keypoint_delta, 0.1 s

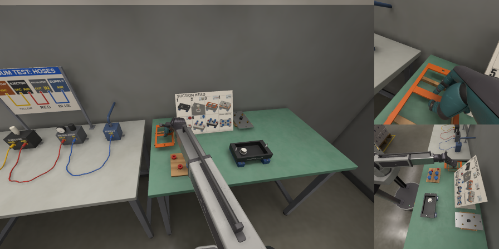R -155 714 760, -39 92 -5, -12 0 99, 0, tips 15 36 122, 16 63 122, 6 33 75, -8 29 68, -17 31 60. Base. Camera 1612, 0 63 77, 100 0 0

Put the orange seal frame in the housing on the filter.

R506478471500501501500501501t501504498i500497499m500499502r500500501l500501503
